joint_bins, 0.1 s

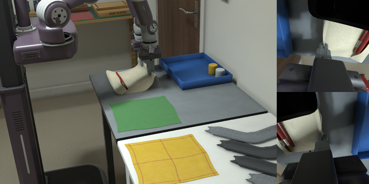R joints -19 67 -4 97 0 20 -71, 472 -49 57, 0 0 -100, 100 0 0, 2. L joints -15 66 -4 100 1 18 -75, 469 79 55, 0 -1 -100, -100 0 0, 2. Torso joints 793. Base. Camera 21 -1671 766, 21 88 -43, 97 -25 -5

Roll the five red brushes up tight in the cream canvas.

129 133 127 122 128 131 127 2 128 133 127 122 128 130 128 0 128 128 128 128
